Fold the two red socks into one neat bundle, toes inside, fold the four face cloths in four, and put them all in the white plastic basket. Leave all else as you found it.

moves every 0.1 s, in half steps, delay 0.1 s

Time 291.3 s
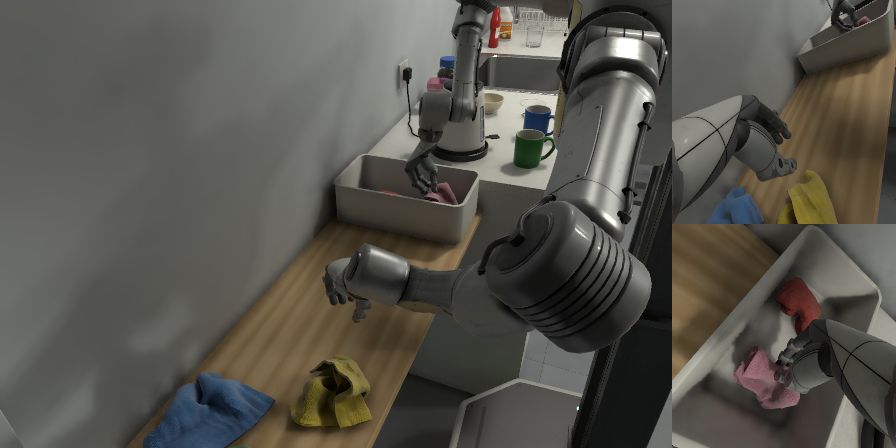C533 R556679568544587478422550539001t518545633i524562636m506563635r489556632e592560621 L497663434494598516537518409032t515474634i525425635m506425635r489425631e546572338

R489504508502500505500t503529485
R484506507505500507500t503529485
R483510511506500510500t503529485
R484510509504500509500t503529485
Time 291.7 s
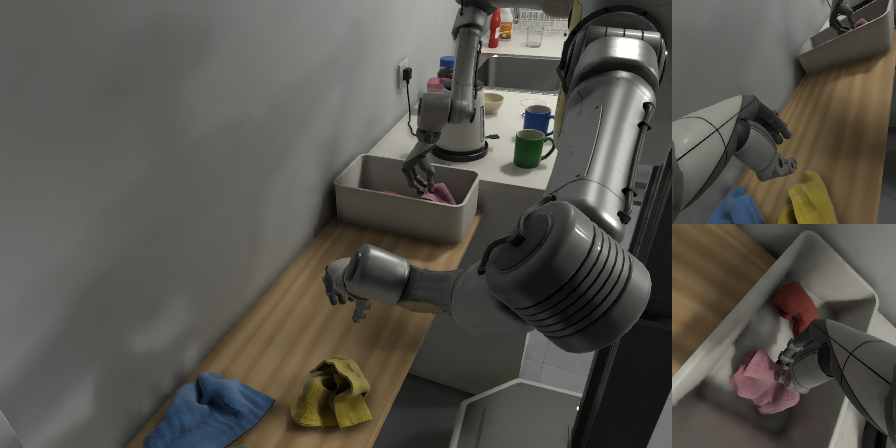C533 R552680569541589480420545540001t518545633i524562636m506563635r489556632e592562621 L497663434494598516537518409032t515474634i525425635m506425635r489425631e546572338

R484512509505500512500t503529485
R484512509505500512500t503529485
R486514508505502512500t503529485
R486514508507502513500t503529485
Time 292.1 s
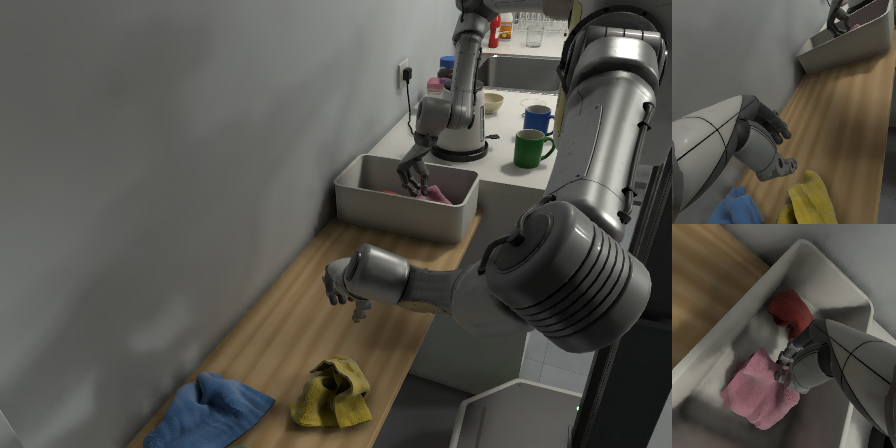C533 R548683571534592483417538541001t518546633i524562636m506563636r489556632e593567621 L497663434494598516537518409032t515474634i525425635m506425635r489425631e546572338

R487516507507500513500t503529485e502524496
R490514506505500512500t503529485e500520496
R493510505504500509500t503529485
R496506503t503529486
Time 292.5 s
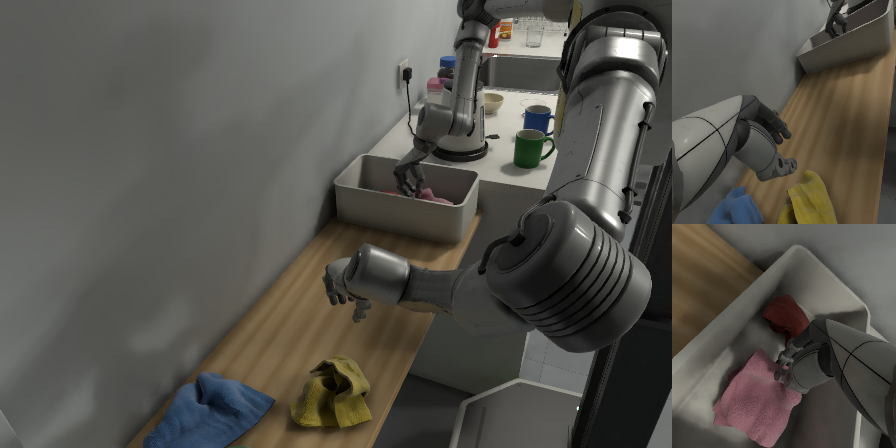C533 R545686573526596487415530543001t518546633i524562636m506563636r489556632e594571620 L497663434494598516537518409032t515474634i525425635m506425635r489425631e546572338

R499502502501500503500t503529486
Rt503529486
Rt503529485
Rt503529485
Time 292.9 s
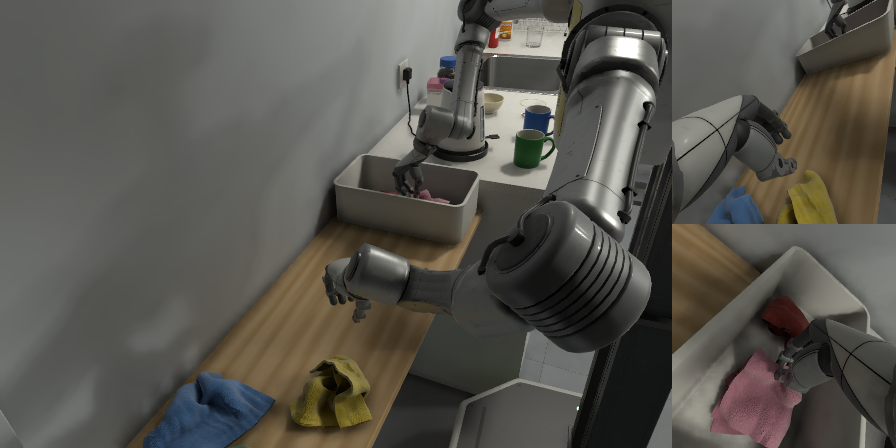C533 R544687573525596487414528543001t518546633i524563636m506563636r489556632e594571620 L497663434494598516537518409032t515474634i525425635m506425635r489425631e546572338

Rt503529485
Rt503529485
R502500501501500503500t503529485
R502504501503500504500t503529485
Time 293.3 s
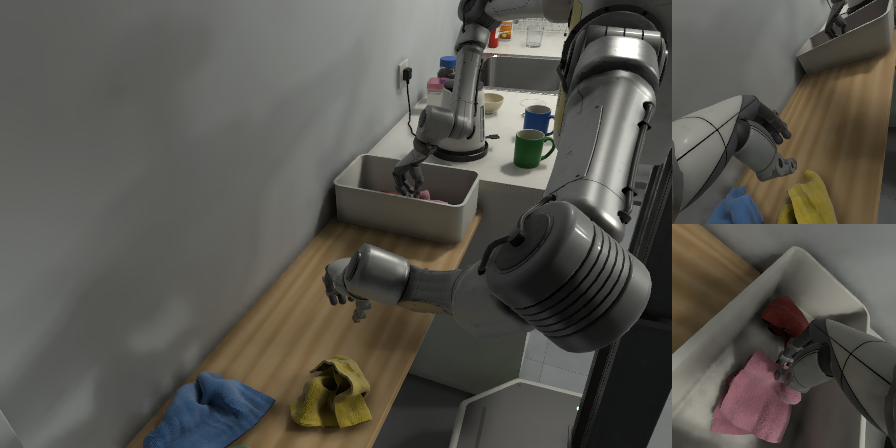C533 R544687573524596488414527543001t518546633i524563636m506564636r489556632e595572621 L497664434494598516537518409032t515474634i525425635m506425635r489425631e546572338

R502508501503500506500t503529485
R500512500505500512500t503529485
R499516502506500515500t503528485
R499520502507500516500t503528485
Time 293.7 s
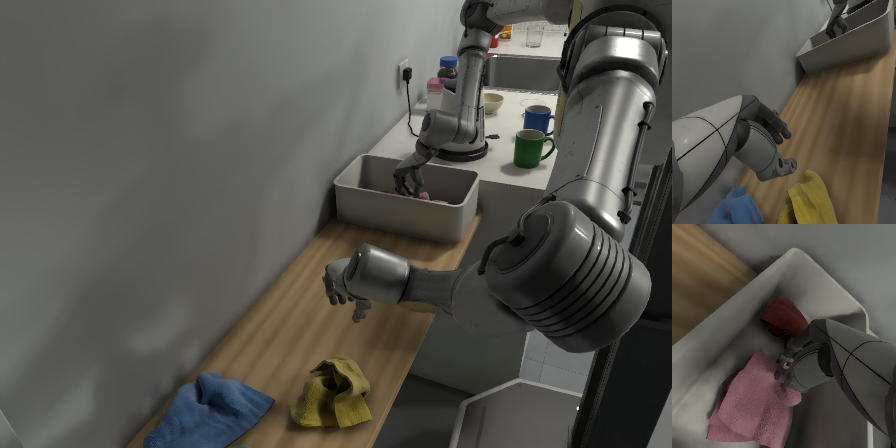C533 R543689574518598491412520543001t518546633i524563636m506564636r489556632e597576620 L497663434494598516537518409032t515474634i525425635m506425635r489425631e546572338

R499520502509500516500t503528485
R499520502507500516500t503528485
R500516500506500515500t503528485
R500512500505500512500t503528485
